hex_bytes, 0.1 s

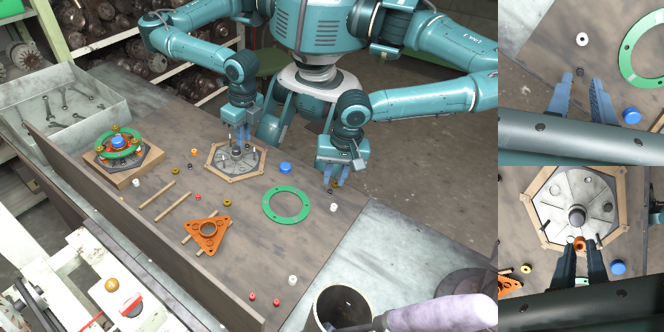R -17 544 636, 0 100 1, 64 0 77, 15. L 208 576 522, 0 100 -1, -99 0 15, 24. Base. Camera 650, 0 71 70, 100 0 0

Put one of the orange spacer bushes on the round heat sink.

7A286A826800800800FFF800800800800800800C79800800800
